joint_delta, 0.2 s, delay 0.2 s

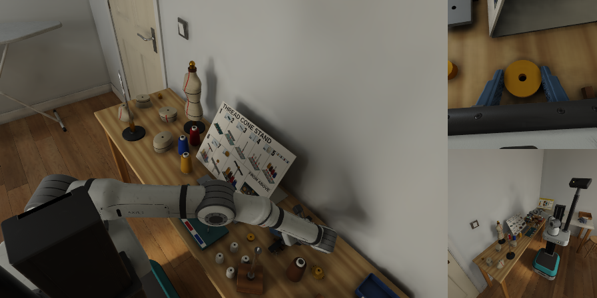R joints 128 83 41 36 86 44, -236 -586 16, 70 -6 -71, -8 -100 0, 51. Torso joints 532. Base. Camera -497 -62 919, 55 -47 -69, -62 -78 5

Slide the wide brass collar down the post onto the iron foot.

R499452547500500502487 B500500500
